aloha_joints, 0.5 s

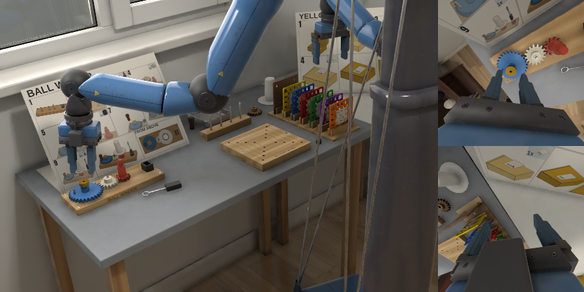R joints -5 22 93 0 -115 5, 550 -177 164, 0 0 -100, 0 -100 0, 94. L joints 66 22 81 -3 -98 92, 274 685 101, -2 11 -99, -37 -92 -10, 37. Torso joints 697. Base. Camera -1037 717 776, 85 -26 -45, -33 -94 -7
[1.153, 0.377, 1.421, -0.061, -1.702, 1.600, 0.39, -0.081, 0.376, 1.631, 0.000, -2.007, 0.081, 1.00, 0.697, 0.000, 0.000, 0.000]

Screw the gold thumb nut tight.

[1.178, 0.442, 1.301, -0.005, -1.732, 2.358, 0.39, -0.081, 0.376, 1.631, 0.000, -2.007, 0.081, 1.00, 0.697, 0.000, 0.000, 0.000]
